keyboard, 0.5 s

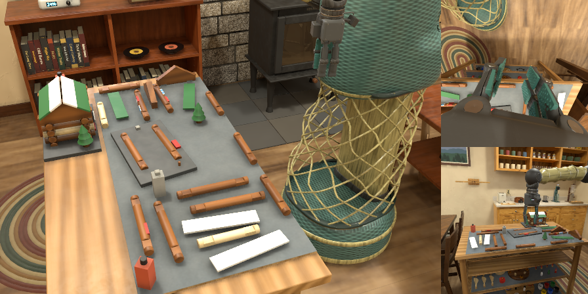R 294 549 1184, 0 100 0, 6 0 -100, 44. Base. Camera 851, 0 57 82, 100 1 0

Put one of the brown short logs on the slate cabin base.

> a105 f96 e35
